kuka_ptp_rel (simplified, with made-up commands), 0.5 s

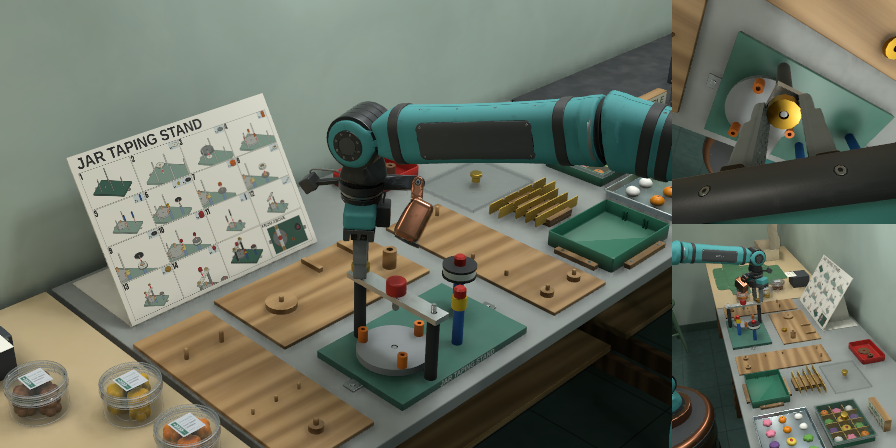R joints -6 -3 106 0 77 155, 621 60 134, 0 0 -100, 51 -86 0, 29. Base. Camera -201 1247 997, 52 -71 -48, -81 -59 0

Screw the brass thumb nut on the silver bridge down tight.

GRIP(43.8)
